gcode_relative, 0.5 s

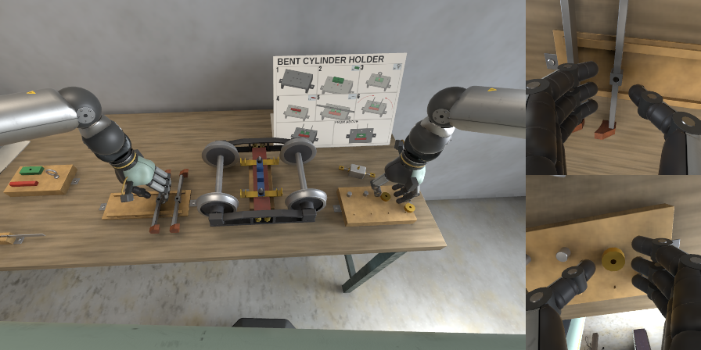R 521 -355 57, 0 -3 -100, -2 -100 2, 37, tips 0 -28 145, 23 27 146, 0 26 147, -23 27 146. L 500 320 63, 1 -12 -99, -7 99 -12, 32, tips 0 25 145, 23 -24 146, 0 -24 147, -23 -24 146. Base. Head 1 54. Camera 128 2 679, 58 1 -81, 2 -100 0

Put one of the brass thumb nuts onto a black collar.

T1 G91 G1 X0.3 Y0.4 Z-11.0 A0.0 B0.0 C-0.2 S9.8
T1 M100 (thumb) 0.0 6.7 -1.7
T1 M100 (index) 0.0 -8.8 -0.4
T1 M100 (middle) 0.0 -6.2 -1.0
T1 M100 (ring) 0.0 -8.5 -0.4
T2 G91 G1 X0.0 Y0.0 Z0.0 A0.0 B0.0 C0.0 S32.3
